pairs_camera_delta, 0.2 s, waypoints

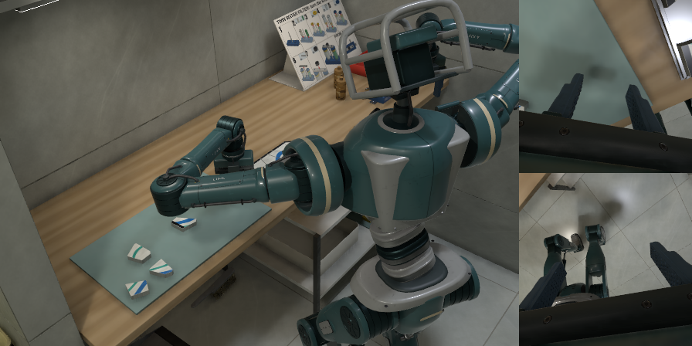R 460 -218 1550, 6 80 59, 93 -26 27, 110. L -67 45 1593, 6 80 59, 100 -7 -1, 57. Base. Camera 1033, -6 -80 -59

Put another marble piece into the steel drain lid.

R: position x=+0 y=+0 z=+0 rotation rx=+0.0 ry=+0.0 rz=+0.0 | L: position x=-46 y=+25 z=-29 rotation rx=-0.4 ry=-6.5 rz=-4.8 | base forward=+0 left=+0 turn_left=+0.0
